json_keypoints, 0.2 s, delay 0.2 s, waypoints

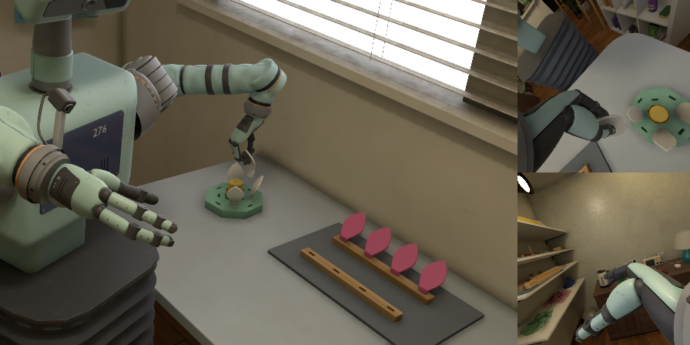R 441 -253 534, 67 64 -38, 73 -66 17, 81, tips 13 -10 103, 18 89 104, 3 90 105. L 73 566 178, 11 36 -93, 27 88 38, 2, tips 13 -32 105, 17 -47 105, 3 -46 106. Base. Camera 852 -786 937, -43 78 -46, 85 52 9
{"right": {"points": [361.0, -330.1, 579.6, 404.1, -219.7, 525.7, 477.9, -285.8, 543.3], "thumb": [12.6, -10.3, 103.3], "index": [17.8, 89.0, 104.3], "middle": [3.4, 89.6, 105.3]}, "left": {"points": [60.5, 522.3, 289.0, 76.5, 575.6, 182.0, 70.3, 555.7, 173.6], "thumb": [12.5, -31.7, 104.6], "index": [17.4, -47.1, 105.3], "middle": [3.2, -46.3, 105.6]}, "base": [0.0, 0.0, 0.000]}

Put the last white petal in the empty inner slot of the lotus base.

{"right": {"points": [361.6, -329.9, 579.1, 404.8, -219.7, 525.2, 478.5, -285.9, 542.7]}, "left": {"points": [-0.1, 541.2, 284.0, 30.6, 585.5, 176.2, 19.0, 569.7, 168.5], "thumb": [12.3, -33.8, 104.1], "index": [17.3, -45.7, 104.8], "middle": [3.2, -45.4, 105.7]}}
